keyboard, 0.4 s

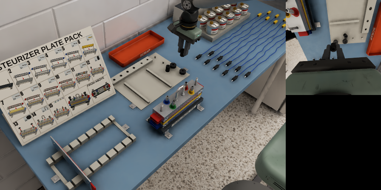R 196 700 906, 1 100 -1, -70 1 72, 19. Base. Camera 1724, 3 73 68, 100 -4 0

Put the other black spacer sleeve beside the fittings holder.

> a1 f95 w7 x19
